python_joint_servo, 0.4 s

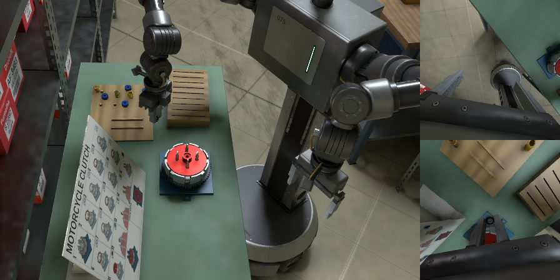R joints 108 19 -114 100 -70 14 58, 527 -154 149, 0 -1 -100, -93 -37 0, 19. L joints -30 137 33 116 -64 31 149, 448 390 293, 0 0 -100, 0 -100 0, 110. Torso joints 778. Camera 1080 665 1151, -47 -48 -74, -78 62 9
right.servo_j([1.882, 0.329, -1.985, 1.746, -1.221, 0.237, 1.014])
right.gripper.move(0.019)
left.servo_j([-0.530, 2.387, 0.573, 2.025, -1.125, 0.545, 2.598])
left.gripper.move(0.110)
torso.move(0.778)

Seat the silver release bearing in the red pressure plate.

right.servo_j([1.855, 0.053, -1.934, 1.607, -1.217, 0.273, 1.312])
right.gripper.move(0.009)
left.servo_j([-0.529, 2.384, 0.572, 2.026, -1.125, 0.544, 2.597])
